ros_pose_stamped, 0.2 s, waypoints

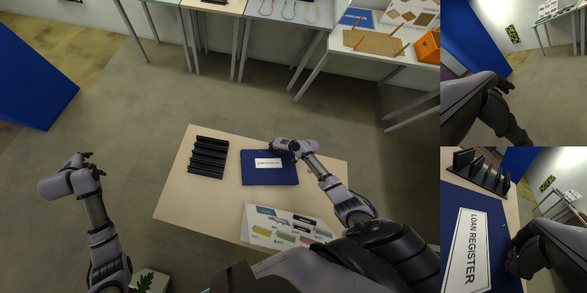R 377 -445 828, -1 0 -100, 85 52 0, 17, tips 15 29 124, 22 61 125, 5 61 125, -11 40 59, -27 38 54. L 576 432 1047, 14 -6 -99, -92 -39 -11, 96, tips 15 12 123, 26 -105 124, 5 -106 125, -16 -106 122, -40 -102 103. Base. Camera 212 -21 1702, 34 -13 -93, -37 -93 0
right_pose: {position: {x: 0.3769, y: -0.4447, z: 0.8284}, orientation: {x: -0.489, y: -0.872, z: 0.000, w: 0.003}}
right_gripper: {position: 0.0170}
right_thumb: {thumb_x: 0.0151, thumb_y: 0.0289, thumb_z: 0.1238}
right_index: {index_x: 0.0217, index_y: 0.0611, index_z: 0.1253}
right_middle: {middle_x: 0.0050, middle_y: 0.0607, middle_z: 0.1253}
right_ring: {ring_x: -0.0115, ring_y: 0.0401, ring_z: 0.0587}
right_little: {little_x: -0.0271, little_y: 0.0376, little_z: 0.0542}
left_pose: {position: {x: 0.5757, y: 0.4322, z: 1.0474}, orientation: {x: -0.830, y: 0.553, z: -0.075, w: 0.013}}
left_gripper: {position: 0.0960}
left_thumb: {thumb_x: 0.0150, thumb_y: 0.0120, thumb_z: 0.1231}
left_index: {index_x: 0.0259, index_y: -0.1055, index_z: 0.1244}
left_middle: {middle_x: 0.0050, middle_y: -0.1062, middle_z: 0.1253}
left_ring: {ring_x: -0.0161, ring_y: -0.1063, ring_z: 0.1217}
left_little: {little_x: -0.0397, little_y: -0.1020, little_z: 0.1032}
base: {forward: 0.0000, left: 0.0000, turn_left: 0.000}

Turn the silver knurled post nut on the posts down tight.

right_pose: {position: {x: 0.3758, y: -0.4453, z: 0.8274}, orientation: {x: -0.657, y: -0.754, z: -0.001, w: -0.001}}
right_gripper: {position: 0.0022}
right_thumb: {thumb_x: 0.0166, thumb_y: 0.0435, thumb_z: 0.1195}
right_index: {index_x: 0.0207, index_y: 0.0519, index_z: 0.1222}
right_middle: {middle_x: 0.0050, middle_y: 0.0521, middle_z: 0.1219}
right_ring: {ring_x: -0.0114, ring_y: 0.0406, ring_z: 0.0576}
right_little: {little_x: -0.0271, little_y: 0.0381, little_z: 0.0534}
left_pose: {position: {x: 0.5755, y: 0.4319, z: 1.0474}, orientation: {x: -0.830, y: 0.553, z: -0.075, w: 0.014}}
left_thumb: {thumb_x: 0.0150, thumb_y: 0.0119, thumb_z: 0.1231}
left_index: {index_x: 0.0259, index_y: -0.1054, index_z: 0.1244}
base: {forward: -0.0001, left: 0.0000, turn_left: 0.000}
